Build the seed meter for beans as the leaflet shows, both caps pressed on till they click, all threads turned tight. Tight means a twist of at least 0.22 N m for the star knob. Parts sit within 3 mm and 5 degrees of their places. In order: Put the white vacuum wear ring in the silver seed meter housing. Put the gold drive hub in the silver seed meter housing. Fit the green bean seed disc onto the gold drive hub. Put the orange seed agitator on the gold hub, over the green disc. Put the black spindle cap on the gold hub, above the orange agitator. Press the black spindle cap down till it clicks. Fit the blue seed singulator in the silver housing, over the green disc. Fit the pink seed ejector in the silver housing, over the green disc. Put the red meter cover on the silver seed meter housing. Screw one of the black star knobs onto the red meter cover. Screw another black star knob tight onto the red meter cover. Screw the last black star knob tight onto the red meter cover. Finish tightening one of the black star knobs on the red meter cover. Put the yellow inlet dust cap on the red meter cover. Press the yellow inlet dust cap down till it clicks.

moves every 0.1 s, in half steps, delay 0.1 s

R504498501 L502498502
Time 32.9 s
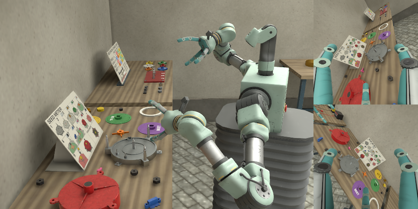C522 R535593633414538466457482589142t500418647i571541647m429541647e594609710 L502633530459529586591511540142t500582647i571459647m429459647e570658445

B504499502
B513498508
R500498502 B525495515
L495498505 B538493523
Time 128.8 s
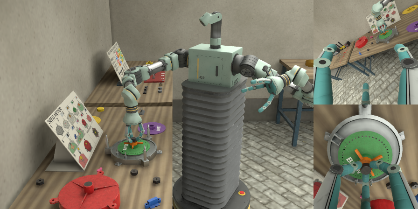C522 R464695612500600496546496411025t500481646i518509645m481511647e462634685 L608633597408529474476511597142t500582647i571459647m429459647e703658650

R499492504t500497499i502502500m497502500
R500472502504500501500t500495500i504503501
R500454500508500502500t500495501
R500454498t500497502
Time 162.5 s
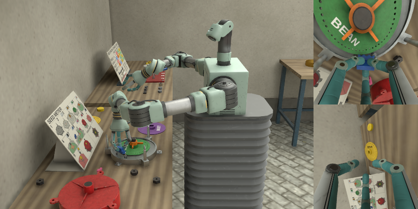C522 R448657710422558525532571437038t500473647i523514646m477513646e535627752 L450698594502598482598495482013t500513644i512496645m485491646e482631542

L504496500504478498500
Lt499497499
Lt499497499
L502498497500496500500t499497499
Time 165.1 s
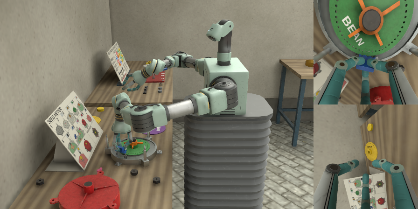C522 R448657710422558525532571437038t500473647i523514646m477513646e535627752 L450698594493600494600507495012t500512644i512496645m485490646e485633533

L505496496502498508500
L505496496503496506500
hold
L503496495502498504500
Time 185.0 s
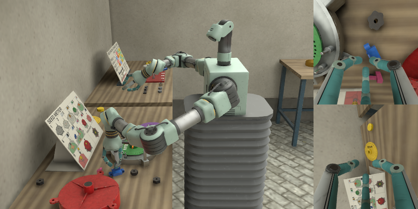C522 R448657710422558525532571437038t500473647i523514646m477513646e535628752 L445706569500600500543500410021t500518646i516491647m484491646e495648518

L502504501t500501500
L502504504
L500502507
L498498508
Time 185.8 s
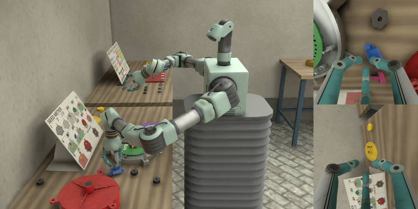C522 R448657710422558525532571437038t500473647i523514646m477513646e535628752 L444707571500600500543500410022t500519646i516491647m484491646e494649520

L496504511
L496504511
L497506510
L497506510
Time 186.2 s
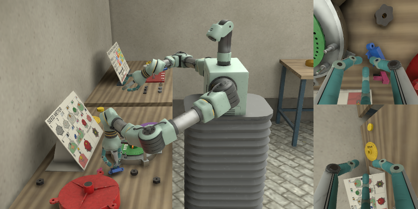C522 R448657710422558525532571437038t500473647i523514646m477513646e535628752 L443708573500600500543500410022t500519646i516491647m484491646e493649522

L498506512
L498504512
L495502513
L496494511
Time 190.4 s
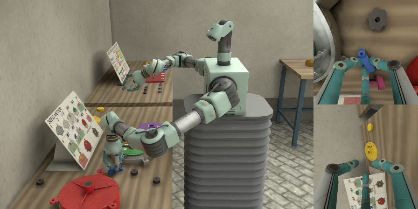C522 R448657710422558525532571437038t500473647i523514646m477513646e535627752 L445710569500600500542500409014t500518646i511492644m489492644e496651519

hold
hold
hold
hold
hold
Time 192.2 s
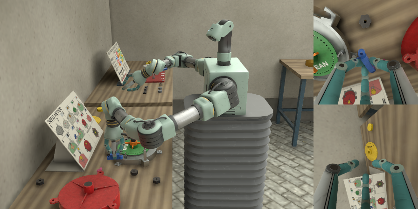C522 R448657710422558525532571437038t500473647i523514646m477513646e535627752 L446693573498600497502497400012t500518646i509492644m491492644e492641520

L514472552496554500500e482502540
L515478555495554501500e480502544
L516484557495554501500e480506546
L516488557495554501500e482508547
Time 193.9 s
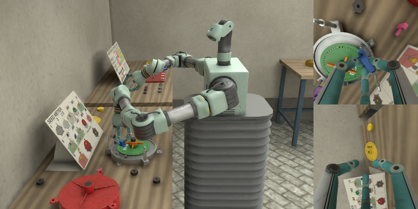C522 R448657710422558525532571437038t500473647i523514646m477513646e535627752 L451690594495600492440491421012t500518646i509492644m491492644e486643536

L503540502
L503520499
hold
hold
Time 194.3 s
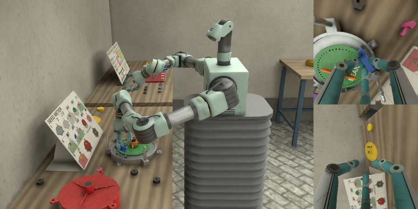C522 R448657710422558525532571437038t500473647i523514646m477513646e535627752 L451696594494599491440489421012t500518646i509492644m491492644e486647537

hold
L504500498
L504502498
L504506498
L502508497
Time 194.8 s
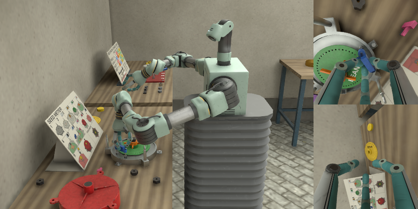C522 R448657710422558525532571437038t500473647i523514646m477513646e535627752 L451697594494599491440489421012t500518646i509492644m491492644e487648537

L501508498
L501508498
hold
hold
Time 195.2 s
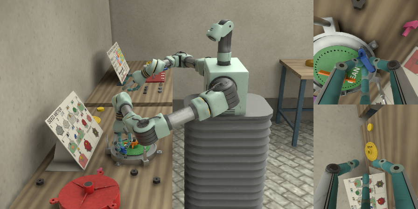C522 R448657710422558525532571437038t500473647i523514646m477513646e535627752 L451698594494599491440489421012t500518646i509492644m491492644e487649537

hold
hold
L503504499
L503510499
L503516499
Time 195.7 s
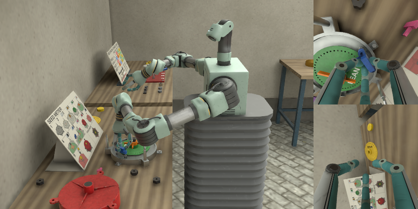C522 R448657710422558525532571437038t500473647i523514646m477513646e535627752 L451699594494599491440489421012t500518646i509492644m491492644e487650537

L501518498
L503514499
hold
hold
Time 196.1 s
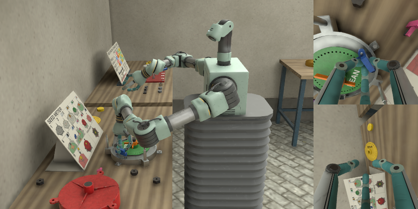C522 R448657710422558525532571437038t500473647i523514646m477513646e535627752 L451701594494599491440489421011t500518646i509492644m491492644e488651538

hold
L503500499
L503498499
Lt500497498i502501500m498501500
Lt500506500i511496502m489496502
Lt500512500i517493502m483493502
Lt500512500i517492502m483492502
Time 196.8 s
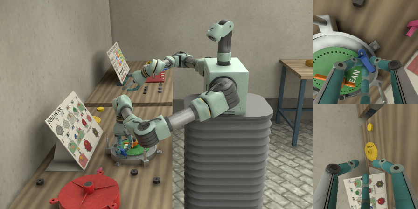C522 R448657710422558525532571437038t500473647i523514646m477513646e535627752 L451702595494599491440489421026t500524646i517490645m483490645e488651538

L502496497i510495501m490495501
Lt500503500
hold
hold
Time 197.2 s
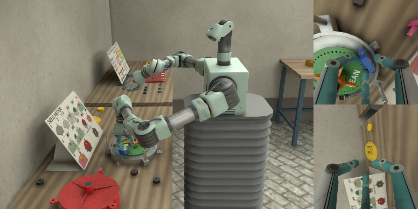C522 R448657710422558525532571437038t500473647i523514646m477513646e535627752 L451701594494599491440489421046t500532646i526485646m473485646e488651538

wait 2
L501496498
L501486498501500498500e500502504
L502474497504500498500
L502452497507500495500
L502434497511500493500
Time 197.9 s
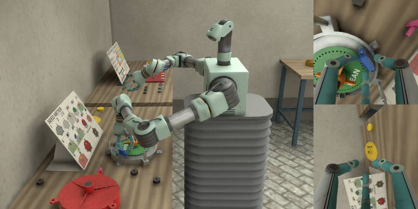C522 R448657710422558525532571437038t500473647i523514646m477513646e535627752 L451699594495600492440491421046t500532646i527485646m473485646e487650537

L502424497514500492500
L502426497514500492500
L502446497
hold
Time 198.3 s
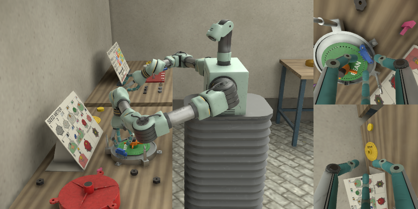C522 R448657710422558525532571437038t500473647i523514646m477513646e535627752 L451689594499600499439499421046t500532646i527485646m473485646e486643535

hold
L503494499501500498500
hold
hold
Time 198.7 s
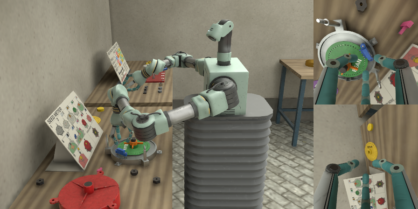C522 R448657710422558525532571437038t500473647i523514646m477513646e535627752 L451687594500600500439500421046t500532646i527485646m473485646e486642534

L496498486502496508500t500496500i497502500m503502500
L487498474504490516500t500495500i496502500m504502500
L478498458507484527500t500495500i496502500
L473498447510480535500t500497499i497502499m503502499
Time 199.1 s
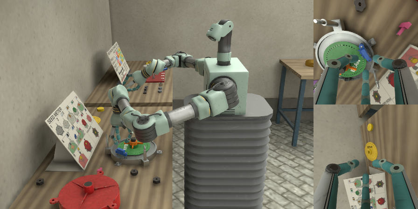C522 R448657710422558525532571437038t500473647i523514646m477513646e535627752 L450687592494600501442498418038t500527646i523486646m477486646e487644531

L469500438510476543500t500488495i485509493m515509493e541550441
L465500436511476545500t500497499i496503499m504502499e547558442
L463502432511474545500t500490497i488507495m512507495e551560444
L458504428509472540500t500506503i507496504m493496504e549554450
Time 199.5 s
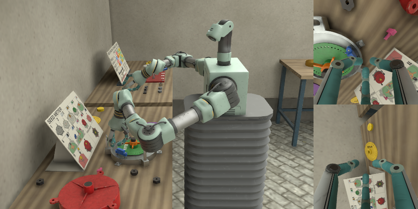C522 R448657710422558525532571437038t500473647i523514646m477513646e535627752 L444687583472596505454491412020t500520644i515492643m485491643e494651522

L456508424506470517500
L451510424504470493500t500507503
L451512428502472473500
L453516434501474462500
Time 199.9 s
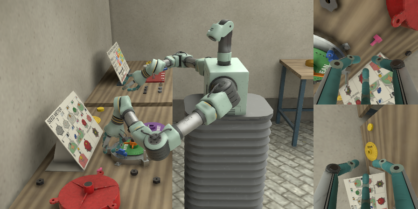C522 R448657710422557525532571437038t500473647i523514646m477513646e535627752 L436689572468595502468492406033t500525647i521488647m479488646e497653518

L455518437500474456500
L459520442501476454500
L465520448501478459500
L472518456501482466500
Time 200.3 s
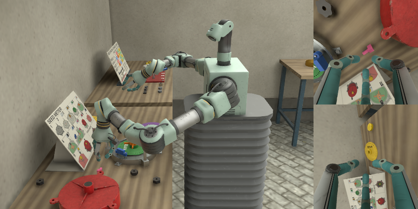C522 R448657710422558525532571437038t500473647i523514646m477513646e535627752 L430693563491600500480498402034t500525647i521488647m478488647e492648523

L484512472501488478500
L493506484
hold
L502498497500498500500
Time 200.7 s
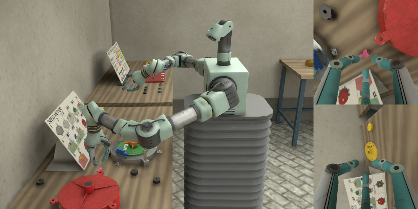C522 R448657710422558525532571437038t500473647i523514646m477513646e535627752 L428695560500600500485500401034t500525647i521488647m478488647e490646527

hold
hold
L503516499
L503536499
L503556499500498500500
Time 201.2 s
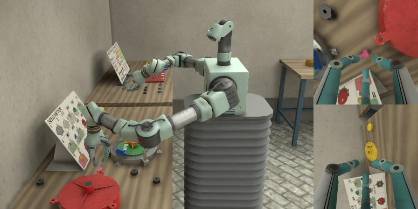C522 R448657710422558525532571437038t500473647i523514646m477513646e535627752 L428696559500600500485500401034t500525647i521488647m478488647e490647527

L503562499
L505556499
L504544498
L504528498
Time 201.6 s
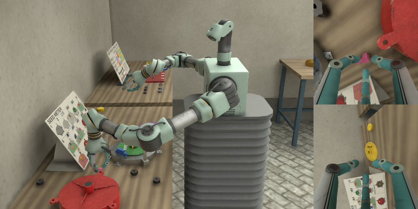C522 R448657710422558525532571437038t500473647i523514646m477513646e535627752 L428705559500600500486500401034t500525647i521488647m478488647e491652528

hold
L503504499
Lt500495500i496502500m504502500
Li495502500
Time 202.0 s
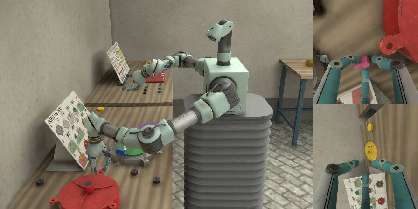C522 R448657710422558525532571437038t500473647i523514646m477513646e535627752 L428707559500600500486500401034t500525647i521488647m478488647e492653528

Lt500494500i495503500m504503500
Lt500494500i495503500m504503500
Lt500495500i495503500m504503500
Lt500494500i495503500m505502500
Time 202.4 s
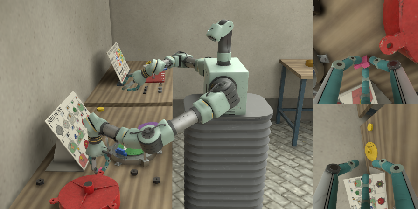C522 R448657710422558525532571437038t500473647i523514646m477513646e535627752 L428708559500600500486500401020t500517647i516491647m483491647e492653529

Lt500494500i495503500m505502500
Lt500499500i499501500m503501500
Lt500495497i491505495m508505496
Lt500489493i484509489m515509490
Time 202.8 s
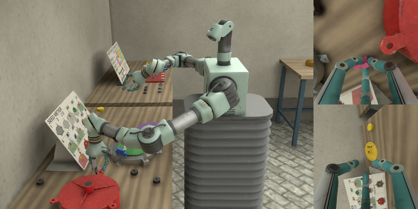C522 R448657710422558525532571437038t500473647i523514646m477513646e535627752 L428707559500600500486500401014t500514647i513493648m486492648e492653529

Lt500484491i479512486m521512486
Li480511487m520511487
Li480510487
hold
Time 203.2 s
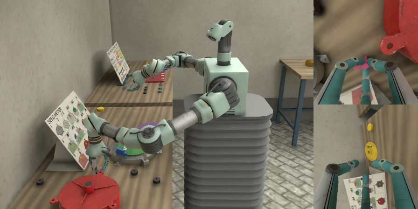C522 R448657710422558525532571437038t500473647i523514646m477513646e535627752 L428708559500600500486500401010t500512646i512494646m487493646e492653529

hold
L503472499500504500500
L503444502500512500500
L500416516499534502500
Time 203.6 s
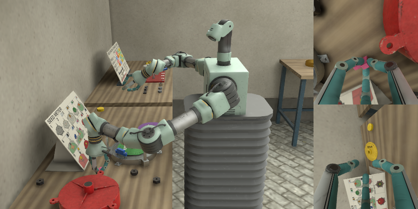C522 R448657710422558525532571437038t500473647i523514646m477513646e535627752 L428705559500600500484500401010t500512646i512494646m487494646e491652528

L498402531499560502500
L497402554500580500500
L497406574500592500500
L499418590500596500500
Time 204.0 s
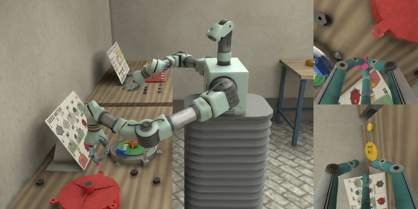C522 R448657710422558525532571437038t500473647i523514646m477513646e535627752 L427691566500600500452500412010t500512646i511494646m487494646e488645531

L501430599500596500500e470472577
L507442605500596500500e472482585
L511452610500596500500
L519464612500596500500t500487493i480509488m520509488
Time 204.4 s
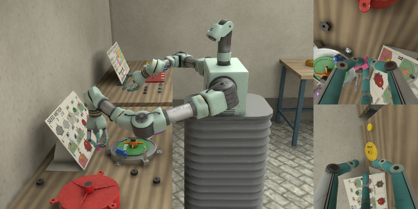C522 R448657710422558525532571437038t500473647i523514646m477513646e535627752 L427682581500600500416500446010t500512646i511494646m487494646e483641542

L523474612500596500500
L530482612500596500500e487494578
L536488610500596500500e491498576
L542496607500596500500e494498566
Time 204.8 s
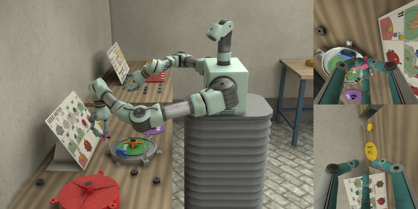C522 R448658710422558525532571437038t500473647i523514646m477513646e535627752 L431679598500600500400500493010t500512646i511494646m487493646e481640553

L549502604500596500500e498506564
L555510601502596501500e500514560
L562514598502596501500e501516558
L567522596501596498500e507522557
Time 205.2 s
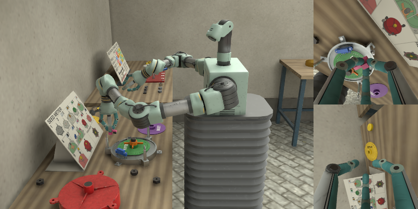C522 R448657710422558525532571437038t500473647i523514646m477513646e535627752 L438680614500600500409500542010t500512646i511494646m487493646e481641561

L572526592501596498500
L577534588500596500500m521509487
L579538584500594500500e514538552
L576538573502586501500e514536545
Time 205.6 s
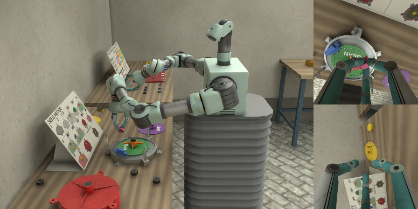C522 R448657710422558525532571437038t500473647i523514646m477513646e535627752 L448685628500600500440500580010t500512646i511494646m487493646e483646569

L566532558500572500500e514532540
L545522538501548498500e512526532
Le509518521
hold
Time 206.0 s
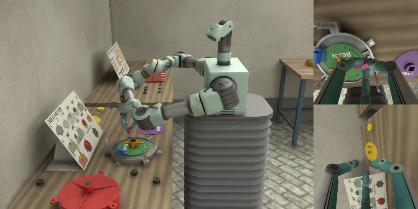C522 R448657710422558525532571437038t500473647i523514646m477513646e535627752 L456690636500600500468500595010t500512646i511494646m487493646e484649574

L504498500502504501500
hold
L504496498
L504496498500500500500
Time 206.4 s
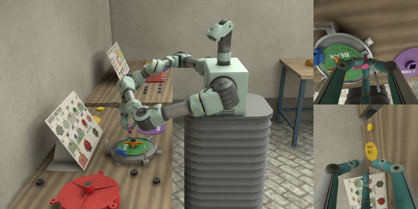C522 R448657710422558525532571437038t500473647i523514646m477513646e535627752 L457690636500600500470500595010t500512646i511494646m487493646e484650574

hold
hold
L498510499493500489500
L496522500483500477500
L492534502478500466500e505466579
